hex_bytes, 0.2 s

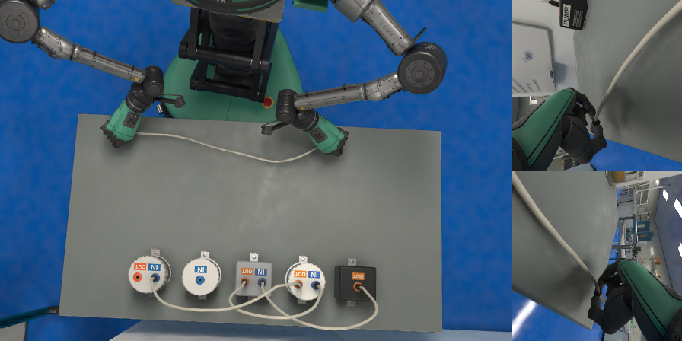R -362 1452 334, -66 74 10, -15 -1 -99, 2, tips 17 34 107, 19 58 108, 7 44 64, -10 41 57, -22 41 52. L 247 1446 317, 59 75 29, -44 -1 90, 2, tips 18 -34 107, 18 -58 108, 7 -44 63, -10 -41 57, -22 -41 51. Base. Camera 1474, 2 99 15, 100 -2 0

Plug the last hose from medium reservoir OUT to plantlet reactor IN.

78590A72384B954897FED7F579F8477E985384780080D7F68008008008008008007F46EC68A7A999B7CAFFF7FC85382E7ED7B483A800800800800800800800800800800800800
